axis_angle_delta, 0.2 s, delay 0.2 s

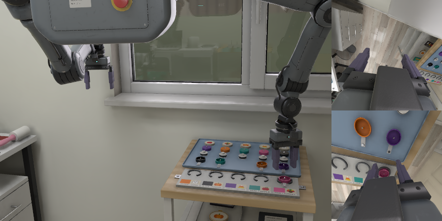R 296 -490 49, 0 0 -100, 28 -96 0, 52. L 599 229 264, 0 0 -100, 0 -100 0, 94. Base. Camera -943 -260 586, 95 13 -27, 12 -99 -4

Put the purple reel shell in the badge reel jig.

right position: 3.1 -0.5 0.0; rotation: 0.00 0.00 -1.00 16.1
left position: 0.0 0.0 0.0
base: 0.0 0.0 0.0
